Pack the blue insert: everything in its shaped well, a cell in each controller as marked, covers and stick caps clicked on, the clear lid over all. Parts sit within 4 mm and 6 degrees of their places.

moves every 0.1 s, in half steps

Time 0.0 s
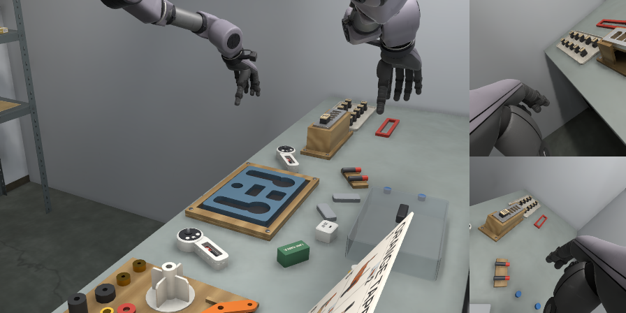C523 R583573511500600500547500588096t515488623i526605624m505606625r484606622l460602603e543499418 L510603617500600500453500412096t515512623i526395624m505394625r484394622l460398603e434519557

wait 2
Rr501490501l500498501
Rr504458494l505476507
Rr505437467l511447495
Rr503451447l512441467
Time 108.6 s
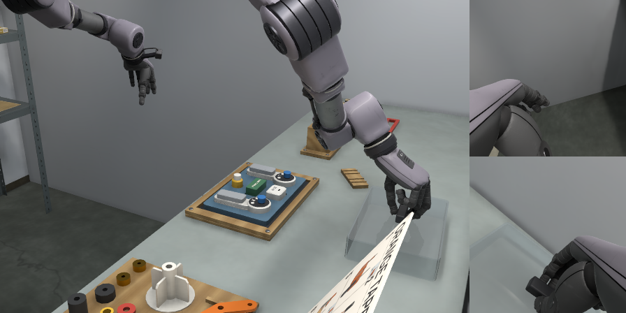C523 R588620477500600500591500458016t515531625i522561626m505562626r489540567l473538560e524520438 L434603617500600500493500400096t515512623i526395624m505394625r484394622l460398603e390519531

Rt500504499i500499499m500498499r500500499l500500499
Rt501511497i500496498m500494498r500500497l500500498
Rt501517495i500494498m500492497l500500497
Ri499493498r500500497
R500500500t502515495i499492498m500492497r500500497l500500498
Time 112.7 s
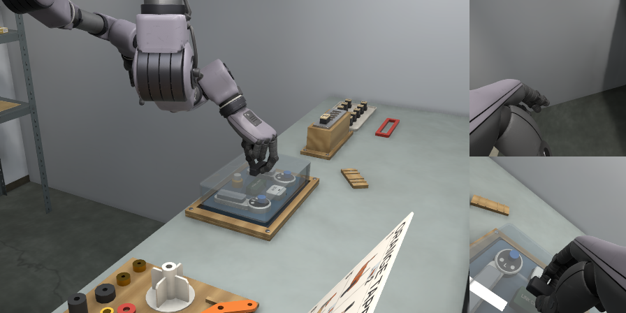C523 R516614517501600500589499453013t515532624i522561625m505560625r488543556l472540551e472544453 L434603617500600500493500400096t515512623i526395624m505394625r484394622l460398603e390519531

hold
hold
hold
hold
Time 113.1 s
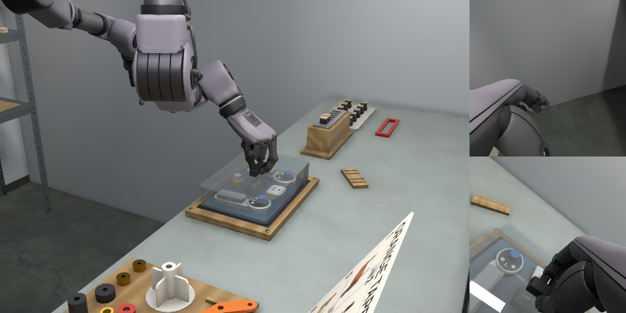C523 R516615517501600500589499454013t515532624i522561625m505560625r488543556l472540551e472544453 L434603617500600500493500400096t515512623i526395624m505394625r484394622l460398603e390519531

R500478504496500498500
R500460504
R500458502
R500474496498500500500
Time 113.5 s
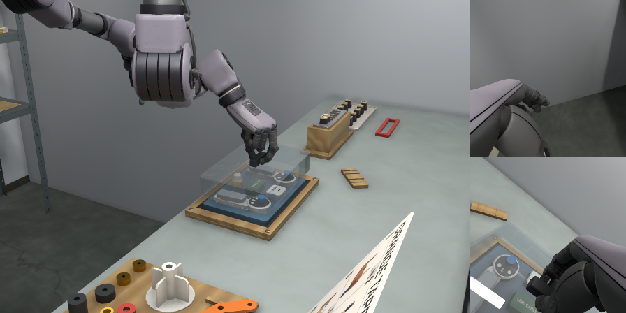C523 R516608517502600498589498454013t515532624i522561625m505560625r488543556l472540551e472544453 L434603617500600500493500400096t515512623i526395624m505394625r484394622l460398603e390519531

R500502496
R500526500
R498526500
hold
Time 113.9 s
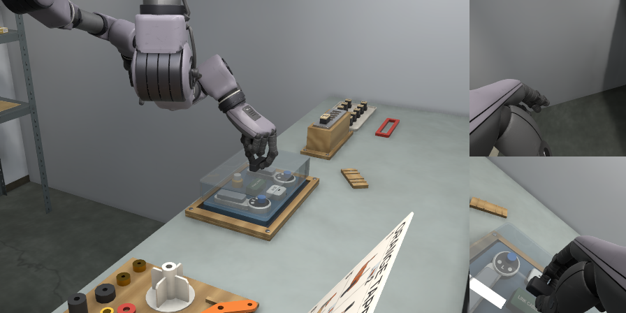C523 R515612517502600497589497454013t515532624i522561625m505560625r488543556l472540551e472544453 L434603617500600500493500400096t515512623i526395624m505394625r484394622l460398603e390519531

hold
hold
R502500498500498500500
R504502494502498504500
R504506494504498504500
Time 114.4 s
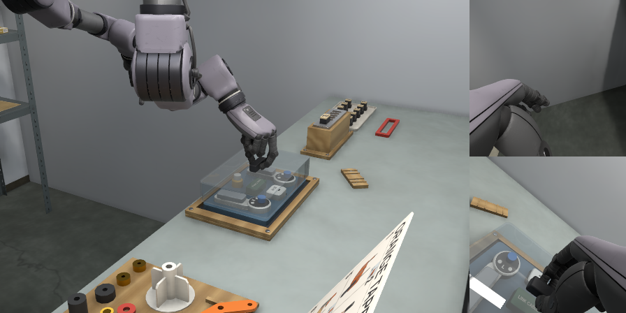C523 R516612517501600498589498454013t515532624i522561625m505560625r488543556l472540551e472544453 L434603617500600500493500400096t515512623i526395624m505394625r484394622l460398603e390519531

R504508496
R500512498
R500510502
R500506504
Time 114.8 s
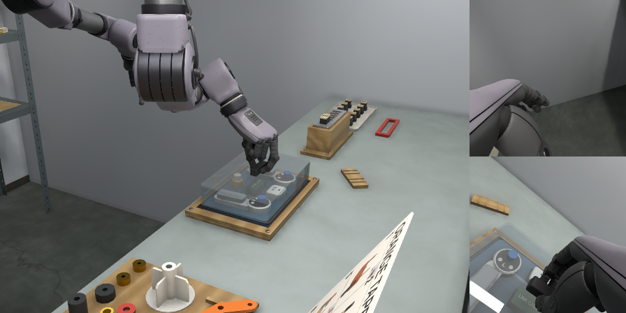C523 R516614516500600499589500455013t515532624i522561625m505560625r488543556l472540551e473544452 L434603617500600500493500400096t515512623i526395624m505394625r484394622l460398603e390519531

R498504506
R498506504498500500500
R498508504
R500510502498500498500
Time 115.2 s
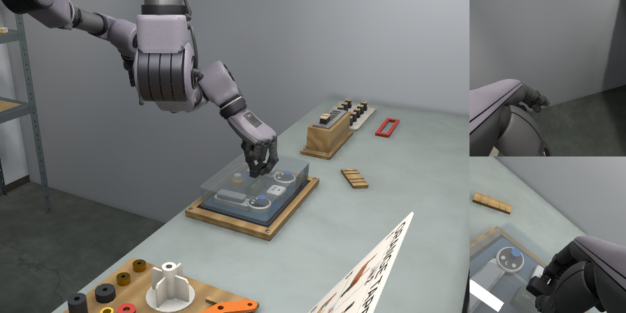C523 R516615517500600498589499455013t515532624i522561625m505560625r488543556l472540551e472544454 L434603617500600500493500400096t515512623i526395624m505394625r484394622l460398603e390519531

R500510500498500498500
R500508498t500508498i500496499m500495498
Rt500501500i500499500m500499500
Rt500499500i500501500m500501500
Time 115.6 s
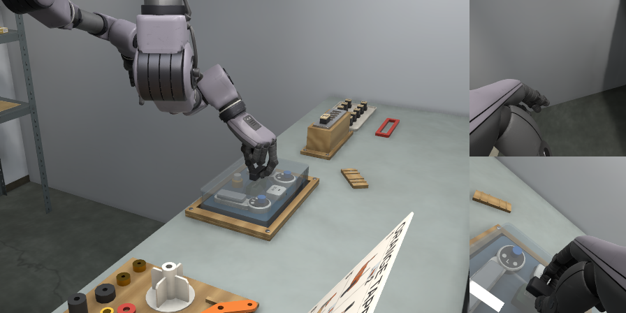C523 R516617517501600497589498455016t515531624i522561626m505561626r488543556l472540551e472544455 L434603617500600500493500400096t515512623i526395624m505394625r484394622l460398603e390519531

hold
Rt500500499i500501500m500501500
Rt500499500i500501500m500501500
Rt500497500i500504500m500504500
Rt500497500
Rt500498500r500499503l500499502
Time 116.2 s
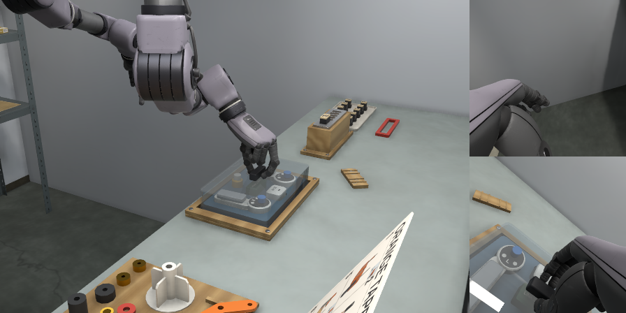C523 R516617517501600497589498455022t515528624i522565625m505565626r488543556l472540551e472544455 L434603617500600500493500400096t515512623i526395624m505394625r484394622l460398603e390519531

Rr500499505l500499504
Rr500499505l500499504
Rr500499505l500499505
Rr500499505
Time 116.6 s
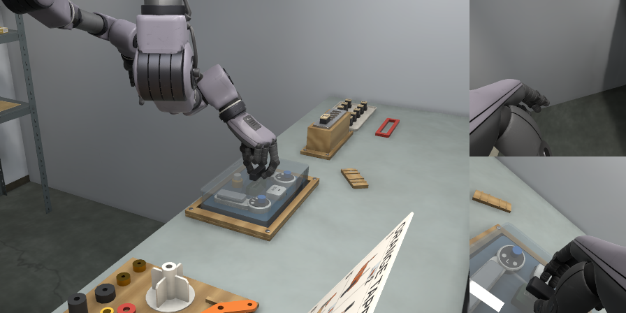C523 R516617517501600497589498455024t514527624i522566625m505566626r488541562l473539556e472544455 L434603617500600500493500400096t515512623i526395624m505394625r484394622l460398603e390519531

Rr500499504l500499503
Rl500499502
R500488500
R500462500
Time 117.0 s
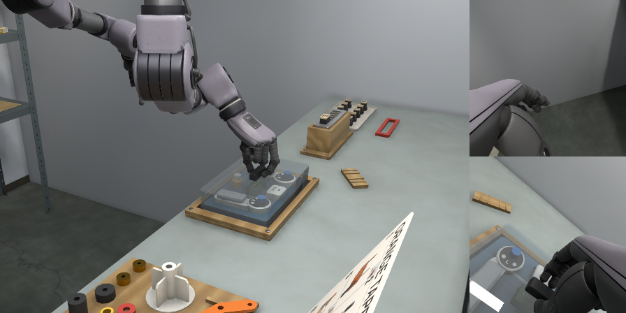C523 R516615517501600498589498455024t514527624i522566625m505566626r489540566l473538559e472544454 L434603617500600500493500400096t515512623i526395624m505394625r484394622l460398603e390519531

R498432502
R494406504
R484394510t501497500i500503500m500503500
R470398516t501494500i501507500m500507500
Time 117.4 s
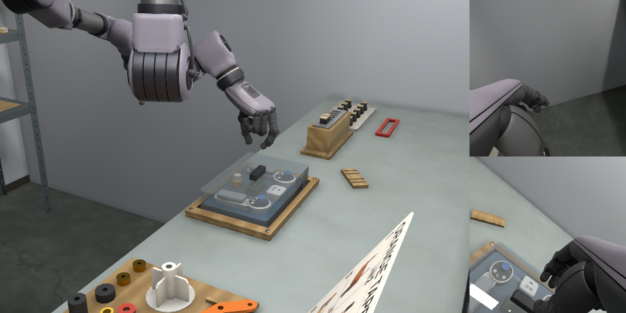C523 R514599518501600498589498455025t515527624i522567625m505567626r489540566l473538559e471544451 L434603617500600500493500400096t515512623i526395624m505394625r484394622l460398603e390519531

R456424523t500491500i501509500m500510500
R452468527t500489500i501510500m500511500
R460496523t500489500i501511500m500511500
R476504514t500491500i501508500m500508500
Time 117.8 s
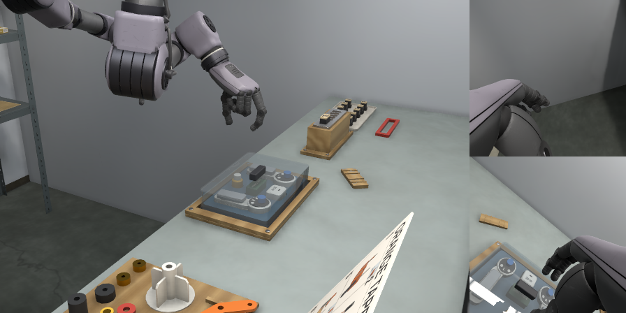C523 R505590523501600497589498455054t515513624i524581626m505582626r489540566l473538559e461544457 L434603617500600500493500400096t515512623i526395624m505394625r484394622l460398603e390519531

hold
Ri500502500
hold
hold
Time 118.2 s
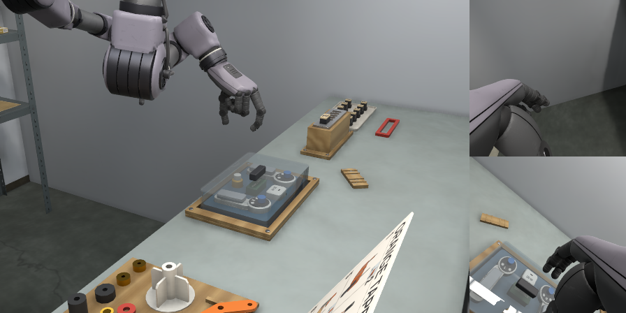C523 R505590523501600497589498455060t515509624i524584626m505584626r489540566l473538559e460544457 L434603617500600500493500400096t515512623i526395624m505394625r484394622l460398603e390519531

hold
hold
hold
hold
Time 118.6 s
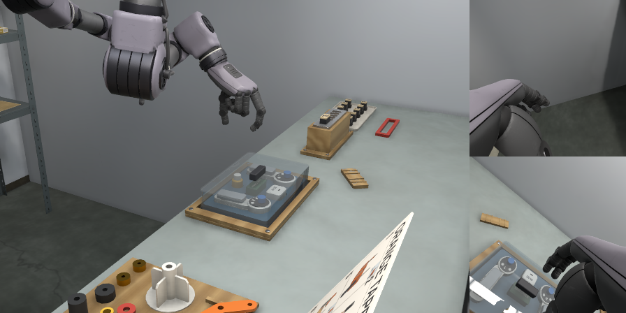C523 R505590523501600497589498455060t515509624i524584626m505584626r489540566l473538559e460544457 L434603617500600500493500400096t515512623i526395624m505394625r484394622l460398603e390519531

done
